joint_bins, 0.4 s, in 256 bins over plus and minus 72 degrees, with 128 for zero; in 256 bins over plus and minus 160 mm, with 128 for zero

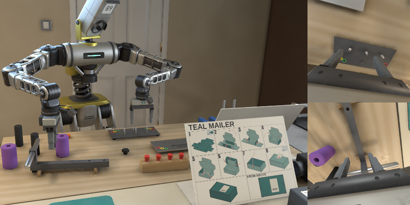R joints 77 48 -78 68 82 -89 -46, 534 -357 128, -1 0 -100, 90 -43 -1, 56. L joints 69 44 -86 116 72 -87 56, 371 148 85, 0 0 -100, -27 -96 0, 90. Torso joints 422. Base. Camera 1766 -696 670, -80 53 -28, 54 84 4

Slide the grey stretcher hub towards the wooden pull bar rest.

127 126 128 125 128 130 123 129 128 128 128 128 128 128 128 209 128 128 128 128
